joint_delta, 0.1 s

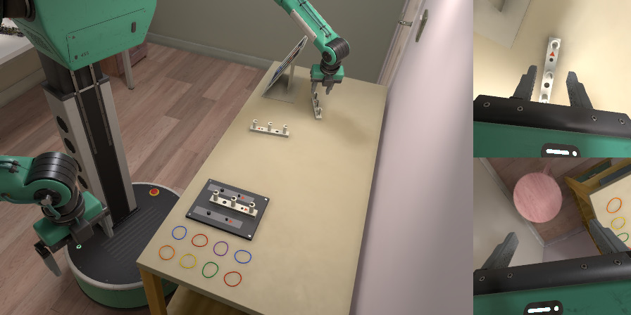R joints 51 68 -71 118 69 -81 49, 458 -351 977, 0 0 -100, 0 100 0, 110. L joints 39 73 -65 81 66 -78 -40, 450 662 887, -21 26 -94, 78 62 0, 46. Torso joints 791. Base. Camera 941 -489 1632, -44 58 -68, 77 64 5

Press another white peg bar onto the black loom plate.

L496505500496501508486500 B500500500
